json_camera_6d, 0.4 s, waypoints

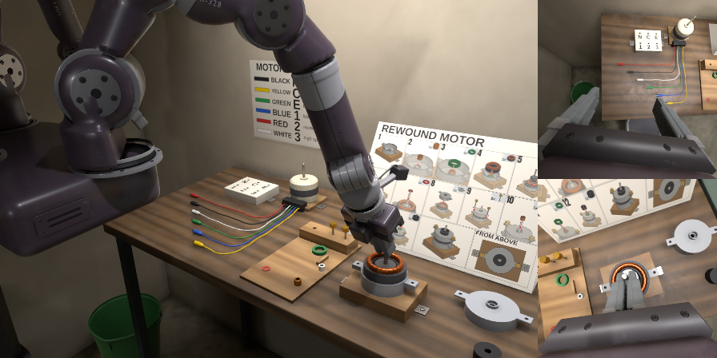R 224 131 860, 41 65 63, 68 24 -69, 8. L -360 -157 1177, 43 67 61, 64 25 -73, 94. Base. Camera 571, -5 -93 -37
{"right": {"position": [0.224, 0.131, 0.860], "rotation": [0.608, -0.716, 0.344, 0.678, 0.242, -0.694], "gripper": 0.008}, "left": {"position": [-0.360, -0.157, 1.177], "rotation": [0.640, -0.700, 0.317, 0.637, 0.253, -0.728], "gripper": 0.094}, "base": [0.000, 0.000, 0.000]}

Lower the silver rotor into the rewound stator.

{"right": {"position": [0.224, 0.131, 0.861], "rotation": [0.608, -0.715, 0.344, 0.678, 0.243, -0.694], "gripper": 0.020}, "left": {"position": [-0.360, -0.157, 1.177], "rotation": [0.640, -0.700, 0.317, 0.637, 0.252, -0.729], "gripper": 0.094}, "base": [0.000, 0.000, 0.000]}
